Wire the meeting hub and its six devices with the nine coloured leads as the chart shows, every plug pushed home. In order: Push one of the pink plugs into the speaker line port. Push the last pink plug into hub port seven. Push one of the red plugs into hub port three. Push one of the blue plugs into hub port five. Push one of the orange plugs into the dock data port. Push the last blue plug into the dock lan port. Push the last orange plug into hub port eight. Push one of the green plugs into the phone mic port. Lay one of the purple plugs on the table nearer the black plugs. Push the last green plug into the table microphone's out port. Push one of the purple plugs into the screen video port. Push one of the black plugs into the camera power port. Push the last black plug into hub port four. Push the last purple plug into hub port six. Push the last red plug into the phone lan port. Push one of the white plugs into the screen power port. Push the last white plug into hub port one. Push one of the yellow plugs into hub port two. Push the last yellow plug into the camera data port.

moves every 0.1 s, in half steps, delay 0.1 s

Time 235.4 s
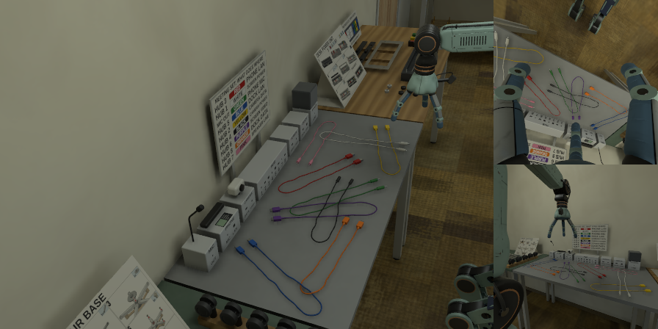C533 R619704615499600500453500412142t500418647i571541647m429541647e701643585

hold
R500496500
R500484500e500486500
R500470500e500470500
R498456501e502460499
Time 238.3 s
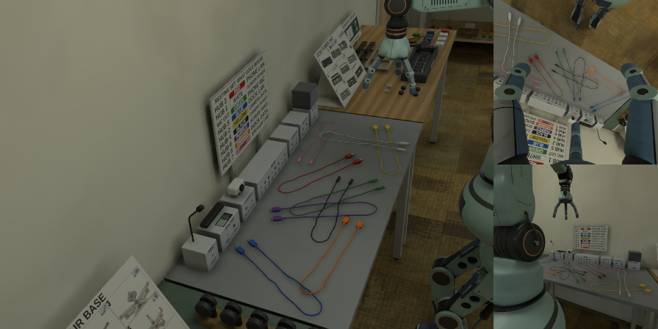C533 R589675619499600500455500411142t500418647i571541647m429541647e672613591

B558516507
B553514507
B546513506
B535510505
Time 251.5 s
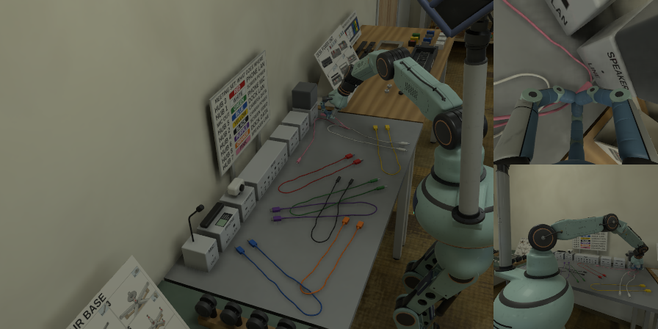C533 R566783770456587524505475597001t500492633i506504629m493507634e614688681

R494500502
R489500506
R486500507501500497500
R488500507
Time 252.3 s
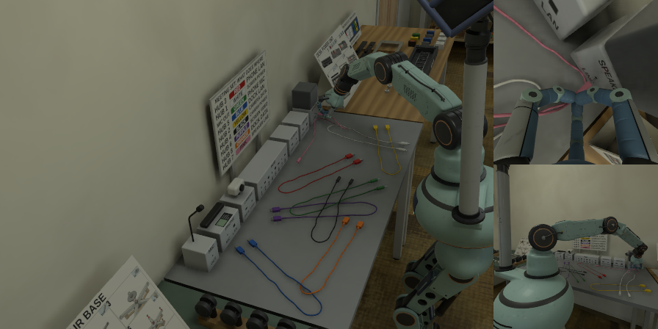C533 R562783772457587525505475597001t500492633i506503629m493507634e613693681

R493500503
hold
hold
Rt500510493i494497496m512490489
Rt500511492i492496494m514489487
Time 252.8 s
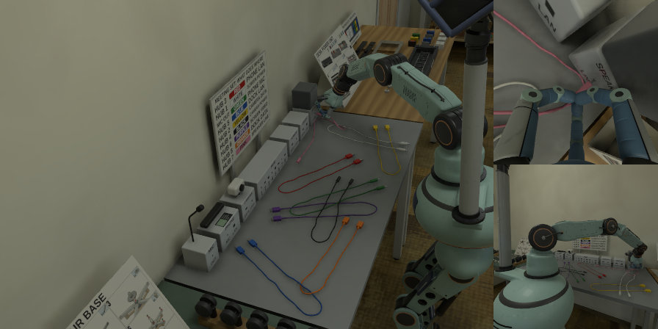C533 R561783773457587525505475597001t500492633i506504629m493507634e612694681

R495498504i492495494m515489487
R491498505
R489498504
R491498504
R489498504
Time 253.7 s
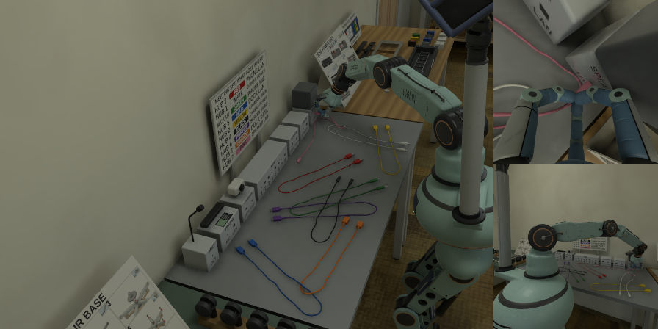C533 R559782774457587525504475597000t500491633i506502630m493506634e612697682

Rt500513491
hold
hold
hold
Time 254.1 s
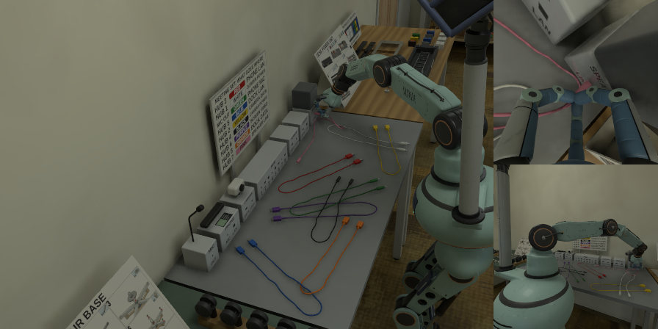C533 R559782774456586525505474596000t500492633i506503630m493506634e612695682

hold
R499500498
R501500497
Ri491495493
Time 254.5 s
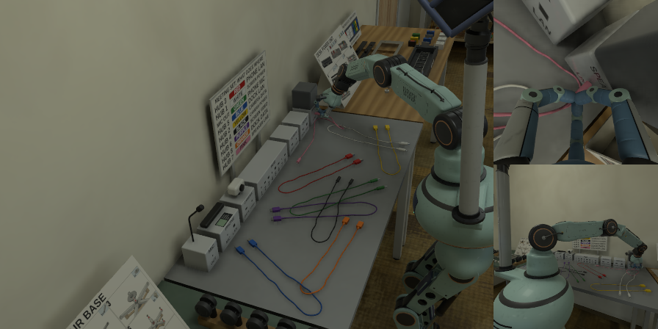C533 R559782774456586525505474597000t500492633i506503630m493507634e612695682

R501500497
hold
Rm515488486
R502500499500498500500
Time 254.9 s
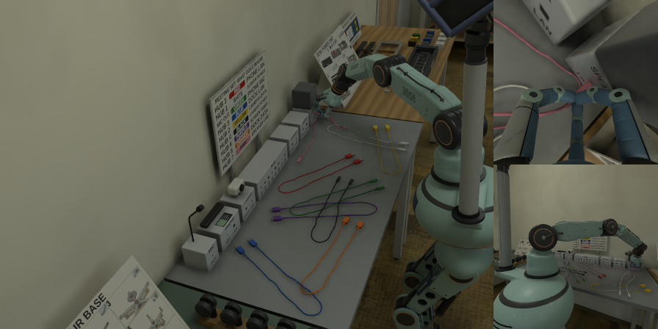C533 R559782773457587525505475597000t500492634i506503630m493507635e612695681

R501500497503498507500t500512491
R501500497505500513500
R502500499508500516500t500511492i492495494m514489487
R502498499508500516500t500512491i491495492m515488485
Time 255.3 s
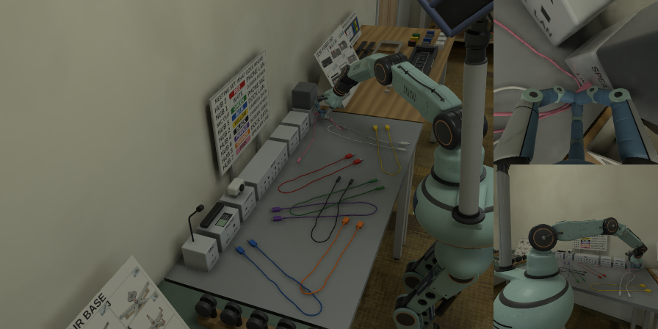C533 R559782773450582527506472596000t500492634i506503630m493507635e613692682

R503498501t500511492i493496494m514489487
R503498501501500504500t500512491i491495493m515488486
Rt500511492i493496494m514489488
Rt500510493i494496495m512490489
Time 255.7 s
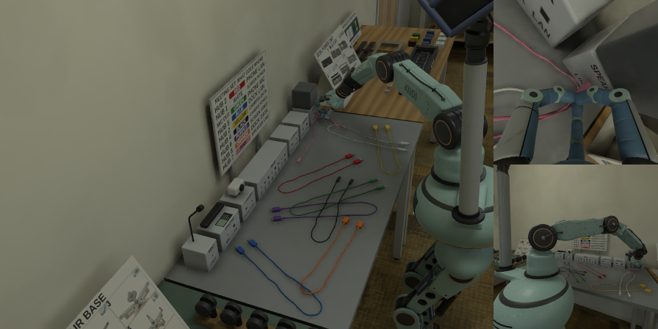C533 R559782773446579529508470595000t500492634i506503630m493507635e614691682

Ri494497495
Rt500507495i497499498m508492492
R498500501
R494500502
R493500503
R489498504t500508495i496498497m510491492
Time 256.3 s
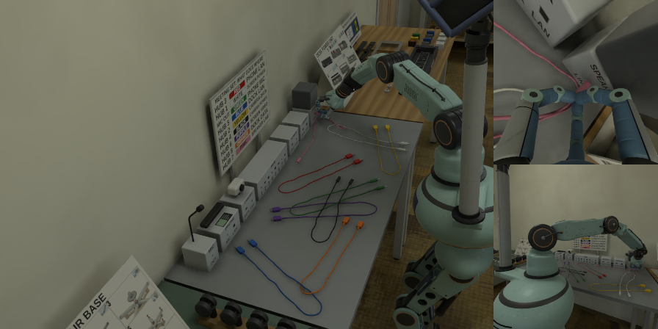C533 R559782774446579529508470595001t500492634i506504631m493507635e614692682

R487500505t500509494i495497496m512491491
R485500506t500510493i493496495m513490489
R485500506t500511492i492496494m514489488
R498500501t500513490i491495492m516488485
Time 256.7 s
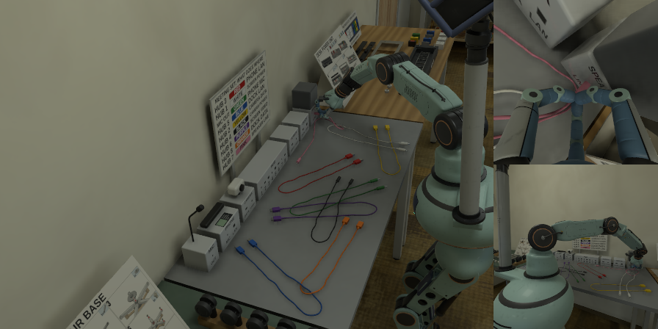C533 R559782774446579529508470595000t500492634i506503630m493507635e614693682

R500500500t500513491
hold
hold
hold
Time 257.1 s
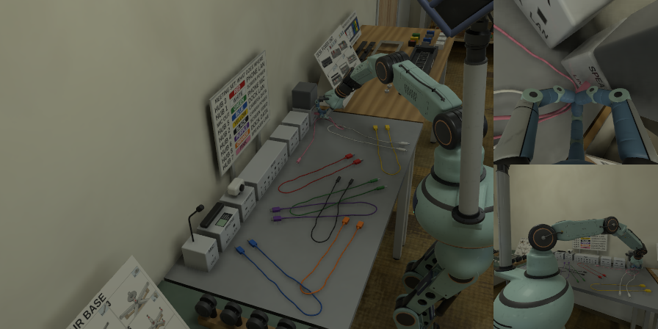C533 R559782774446579529507470595000t500492634i506503630m493507635e614692682

hold
R499500498
R501500497
Rt500511492i493496494m514489488
Rt500509494i494496496m512490490
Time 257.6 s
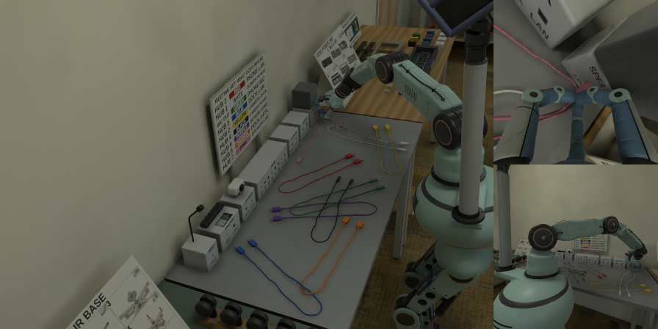C533 R559782774446579529508470595000t500493634i506504631m493507635e614692682

Rt500509493
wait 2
Rt500505495i497498497m507492492
Rt500497497i503502500m499497495
Rt500492499i507504502m494500498
Rt500492499i507504502m493501498
Rm493502500
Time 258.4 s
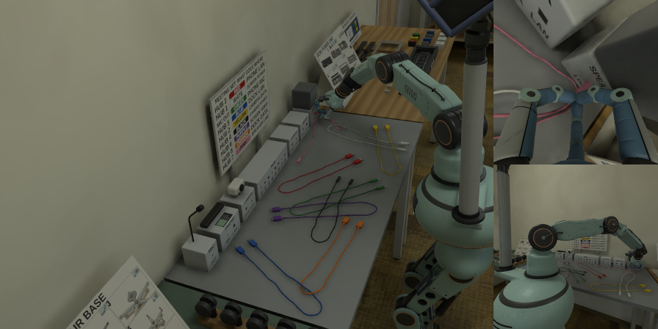C533 R559782773446579529508470595008t500487632i510506631m490507632e614691682

Rt500498500i503502501m496501500
Rm499500501
R502498499t500496500i505503500m496502500
R506494498t500496500m497502500
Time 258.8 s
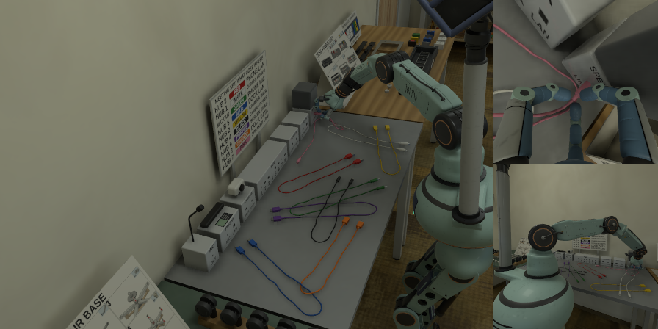C533 R559782773446579529508470595017t500484632i514508632m485508633e614691682

R509488495497502499500
R513480489
R516472479495502498500
R512472459493494494500
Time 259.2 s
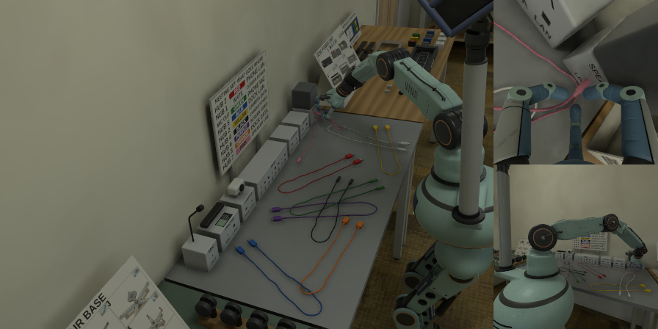C533 R561779772447580529508471595025t500480632i518511632m483510632e615685681

R503476439493486492500
R486482422493474492500
R473488412495464491500
R463494407497458493500
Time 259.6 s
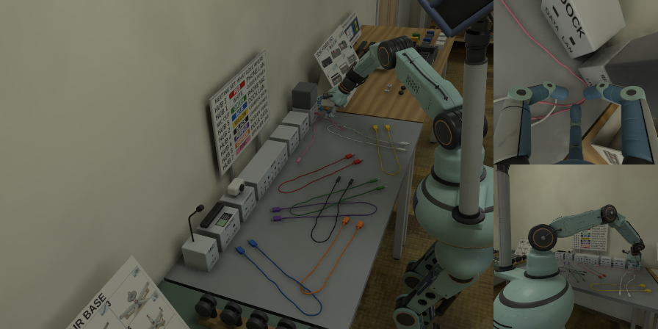C533 R560774757448583518494475597025t500480632i518511632m483510633e613673676

R457498403497454493500
R453502404497452493500
R450506408498452494500
R450508412497452499500
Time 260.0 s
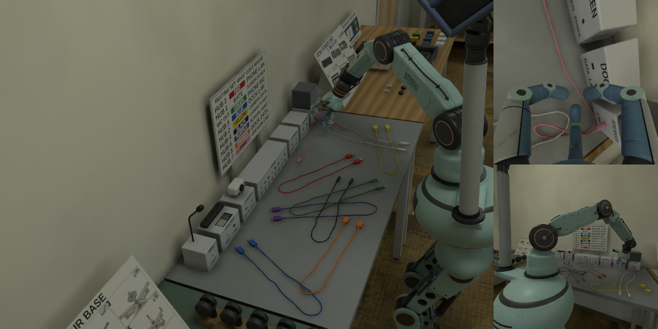C533 R551774736450586500461477589025t500480632i518511632m482510633e607668671

R449510415497450499500
R449514415500448500500
R450516418501448502500
R454518430501454502500
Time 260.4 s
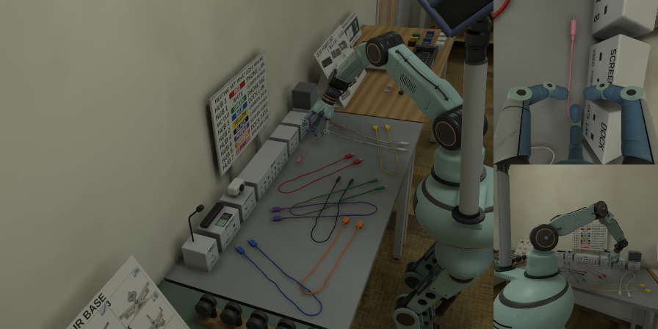C533 R540777717454587482431477569025t500480632i518511632m482510633e599669667

R459520441501458502500
R467522452501464504500
R473524463501470504500
R481526473499478503500
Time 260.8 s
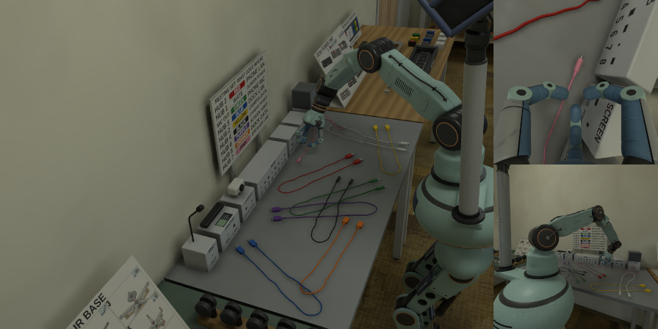C533 R532781705459586470414475545025t500480632i518511632m482510633e593674666

R485524482498486501500
R490516491
R497508497500498500500
R499502498
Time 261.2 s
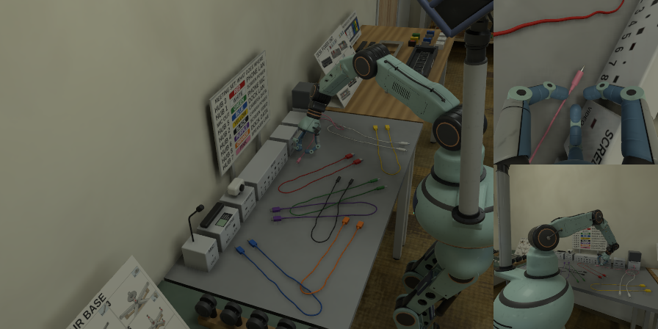C533 R529786701462586466411475537025t500480632i518511632m482510633e591678666

R500502500
hold
hold
hold
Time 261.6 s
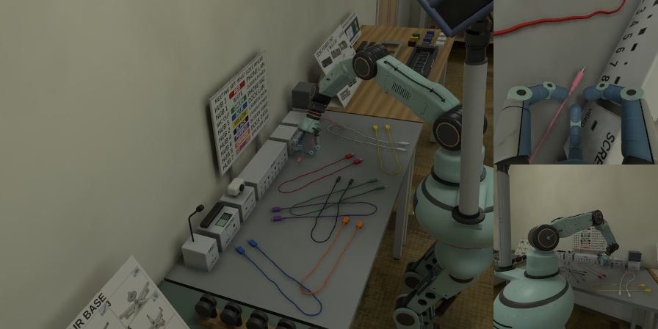C533 R529786701462586466410475537025t500480632i518511632m482510633e591678666

R497504497
R493508494
R490514491501500502500
R488518492501502502500
R490518491
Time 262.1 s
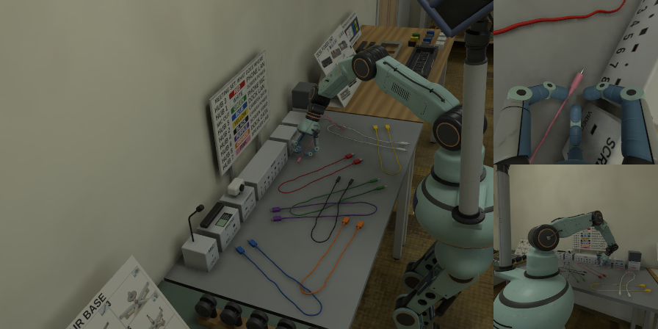C533 R528788700461586466411474537025t500480632i518511632m482510633e590680666

R493518494
R497516497
R497512499t500505500i496498500m504498500
R500508500
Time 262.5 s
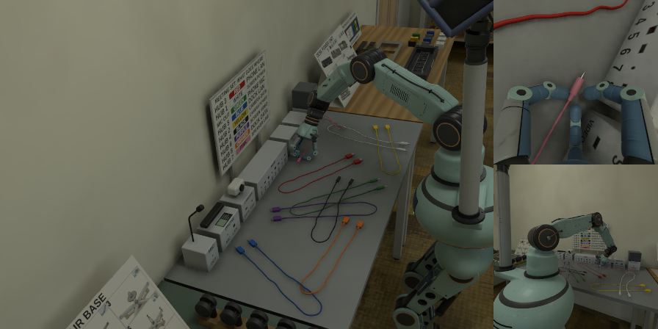C533 R526792699461586467411474537025t500480632i518511632m483510632e589682666

R500506500t500505500i496498500m504498500
R500506500t500504500i496497500m504497500
Ri496497500m504497500
R500506500t500503500i496497500m504497500
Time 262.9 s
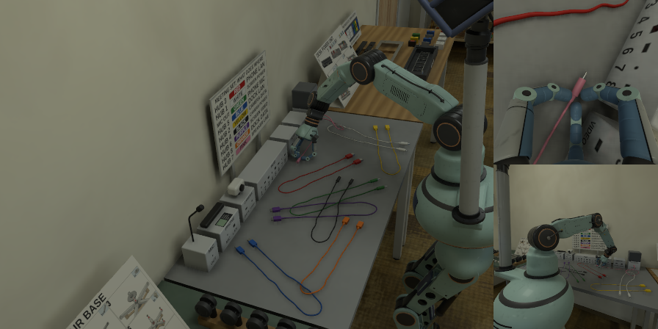C533 R526792699461586467411474538013t500486632i513508632m488508632e589682666

Rt500499500i501500500m504497500
Rm502499500
Rt500504498i494497497m504497497
hold
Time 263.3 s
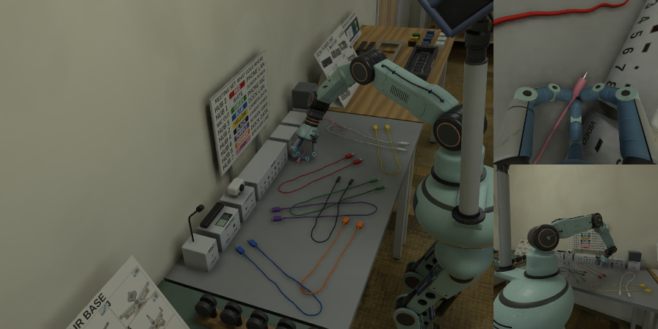C533 R526792699461586467411474538011t500486632i514508632m491506633e589682666

R499502498
R497496499
R498490501
R500484500i497496498m504497497
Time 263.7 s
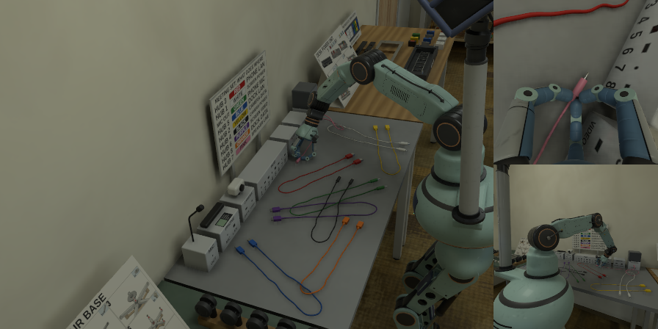C533 R526792699461586467411474538007t500487632i509507631m492505632e589682665

R502480499t500504498i497497499m505497497
R500478500t500504498i497498499
R500478500t500504498m505496497
R500480500t500504498i498499499m505496496
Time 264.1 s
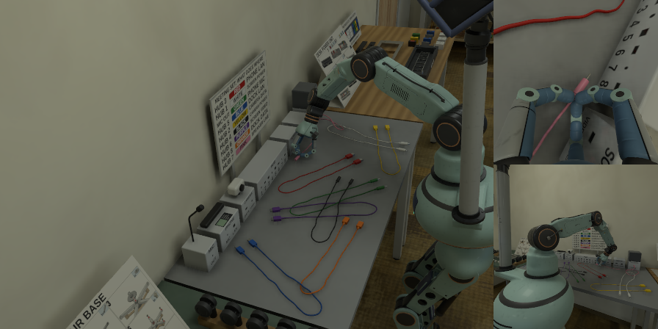C533 R526788699461586467411474538002t500489632i507504630m493505632e589678665

R500484500t500505497i496498498m507495495
R500490500t500507496i495497496m508494493
R500494500i494497496m509493493
hold
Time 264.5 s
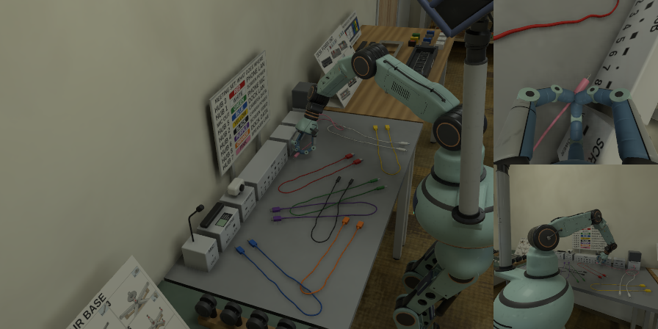C533 R526784699461586467411474538002t500490632i506503630m493506632e590676664

hold
Rt500507495
hold
hold
R500492500500502500500
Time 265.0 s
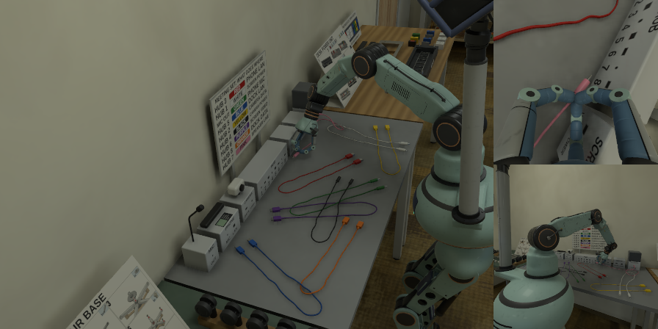C533 R526784699461586467411474538001t500490632i506503630m493505632e590676664

R501482497501506497500
R502478495505512492500
R501478491508518486500
R503478484509528484500
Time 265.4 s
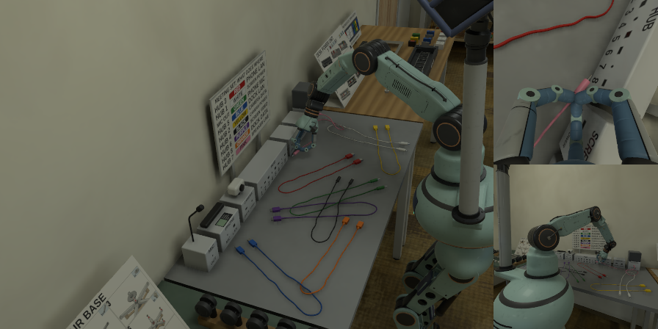C533 R527780698463589473413478545001t500490632i506503630m493505632e589670661

R505480479512534481500
R505484473514538480500t500508494i493496495m511492491
R505488468515542484500t500509494i492496494m512492490
R506492466517544487500t500510493i491495493m513491489
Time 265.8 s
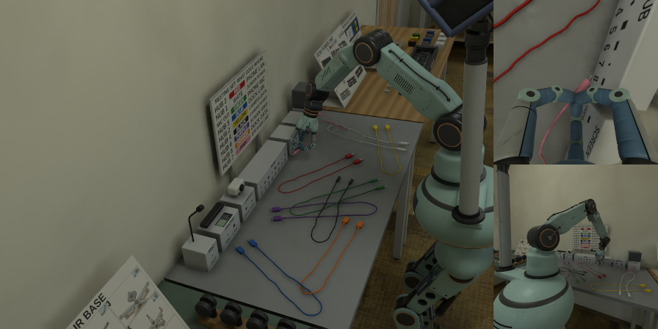C533 R528777693470595491427483566001t500490632i506503630m493505632e588658651

R506494464518544491500
R505498462516544498500
R505500462516544503500
R506504464512544508500
